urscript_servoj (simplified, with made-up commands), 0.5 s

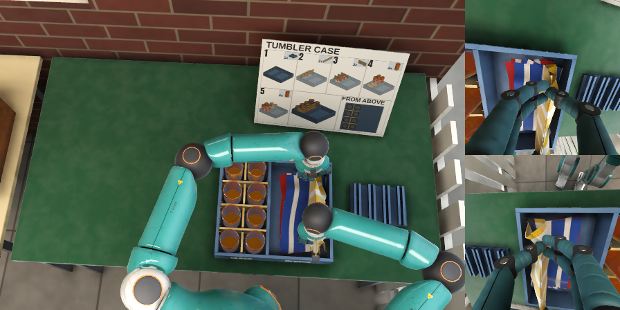R joints 107 52 -74 123 93 -93 -19, 383 -92 115, 3 -11 -99, -38 92 -12, 0, tips 0 -4 144, 12 7 146, -12 7 146. L joints 107 33 -71 76 -90 86 -1, 552 -20 114, 4 -10 -99, 39 -91 11, 0, tips 0 15 144, 12 2 145, -12 2 146. Torso joints 425. Base. Camera 81 13 1461, 31 14 -94, 39 -92 -1
right: servoj([1.8692, 0.9143, -1.3000, 2.1459, 1.6252, -1.6314, -0.3236])
right: rq_move(255)
right: set_thumb([0.000, -0.004, 0.144])
right: set_index([0.012, 0.007, 0.146])
right: set_middle([-0.012, 0.007, 0.146])
left: servoj([1.8710, 0.5757, -1.2315, 1.3253, -1.5749, 1.5090, -0.0206])
left: rq_move(255)
left: set_thumb([0.000, 0.015, 0.144])
left: set_index([0.012, 0.002, 0.145])
left: set_middle([-0.012, 0.002, 0.146])
set_torso([0.425])
set_base([0.000, 0.000, 0.0000])

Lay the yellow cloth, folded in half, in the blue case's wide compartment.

right: servoj([1.7954, 0.8797, -1.2861, 2.1443, 1.5901, -1.5316, -0.3167])
right: set_thumb([0.000, 0.007, 0.138])
right: set_index([0.012, -0.001, 0.142])
right: set_middle([-0.012, -0.004, 0.141])
left: servoj([1.8554, 0.5896, -1.2823, 1.3488, -1.5822, 1.5678, -0.0288])
left: set_thumb([0.000, 0.004, 0.140])
left: set_index([0.012, 0.010, 0.141])
left: set_middle([-0.012, 0.012, 0.140])
set_base([0.000, 0.000, 0.0001])
